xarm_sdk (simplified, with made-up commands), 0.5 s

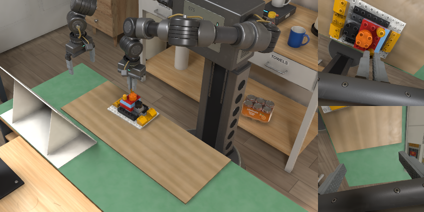R 560 -290 190, 0 0 -100, 100 9 0, 110. L 449 -97 120, 0 0 -100, 27 -96 0, 8. Base. Camera 1321 879 1172, -55 -51 -66, -70 71 3
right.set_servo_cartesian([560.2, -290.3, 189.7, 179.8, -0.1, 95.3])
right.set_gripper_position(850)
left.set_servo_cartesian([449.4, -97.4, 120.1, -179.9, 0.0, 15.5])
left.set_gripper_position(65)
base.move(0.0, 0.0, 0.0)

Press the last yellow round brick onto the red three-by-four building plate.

left.set_servo_cartesian([449.6, -97.1, 110.8, -179.9, 0.0, 15.5])
left.set_gripper_position(0)
